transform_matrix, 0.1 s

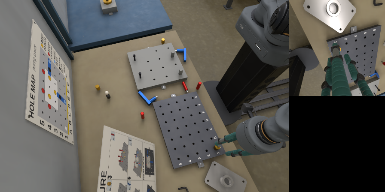R 428 426 946, 15 -8 -99, 87 49 9, 42. Base. Camera 731 486 1606, -9 -47 -88, -96 26 -4
matrix: -0.472 0.869 0.149 0.428 0.870 0.487 -0.083 0.426 -0.145 0.091 -0.985 0.946; gripper: 0.042
base: 0.000 0.000 0.000

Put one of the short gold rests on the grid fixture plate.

matrix: -0.491 0.871 0.027 0.439 0.871 0.491 -0.006 0.421 -0.019 0.021 -1.000 0.943
